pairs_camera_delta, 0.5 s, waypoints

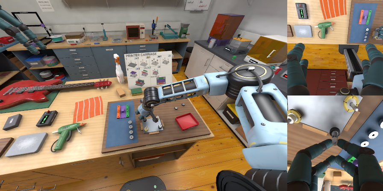R -3 117 596, -17 50 85, -82 40 -40, 5, tips 19 -11 130, 19 11 131, -19 6 128, -19 -5 128. L -372 -131 268, 0 71 71, 98 -12 12, 112, tips 19 66 131, 19 -66 131, -19 -66 131, -19 66 131. Base. Head -10 45. Camera 1449, 0 -70 -71

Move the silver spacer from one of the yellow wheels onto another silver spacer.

R: position x=+0 y=+7 z=+7 rotation rx=+0.0 ry=+0.0 rz=+0.0 grip=-5 thumb thumb_x=+0 thumb_y=+15 thumb_z=-7 index index_x=+0 index_y=-25 index_z=-13 middle middle_x=+0 middle_y=-16 middle_z=-10 ring ring_x=+0 ring_y=+16 ring_z=-10 | L: position x=-1 y=+0 z=+0 | base forward=+0 left=+0 turn_left=+0.0
